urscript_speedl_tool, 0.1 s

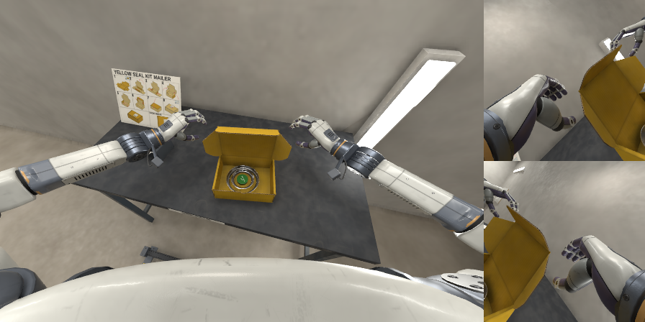R 200 421 426, -49 65 59, -41 -76 50, 52, tips 15 14 124, 21 81 125, 4 80 125, -12 81 122, -27 83 109. L -161 422 457, 58 64 50, -49 77 -41, 52, tips 15 -13 125, 21 -80 125, 4 -80 125, -13 -81 121, -27 -83 109. Base. Head 0 54. Camera 687, 0 81 59, 100 0 0

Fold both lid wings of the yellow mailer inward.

speedl(in_tool([0.002, 0.002, -0.003, 0.01, 0.03, -0.03]), a=5) # right
rq_move(117) # right
set_thumb([0.000, 0.000, 0.000]) # right
set_index([0.000, 0.000, 0.000]) # right
set_middle([0.000, 0.000, 0.000]) # right
set_ring([0.000, 0.000, 0.000]) # right
set_little([0.000, 0.000, 0.000]) # right
speedl(in_tool([0.000, 0.000, 0.000, 0.00, 0.00, 0.00]), a=5) # left
rq_move(117) # left
set_thumb([0.000, 0.000, 0.000]) # left
set_index([0.000, 0.000, 0.000]) # left
set_middle([0.000, 0.000, 0.000]) # left
set_ring([0.000, 0.000, 0.000]) # left
set_little([0.000, 0.000, 0.000]) # left
set_base([0.000, 0.000, 0.00])
set_head([0.00, 0.00])
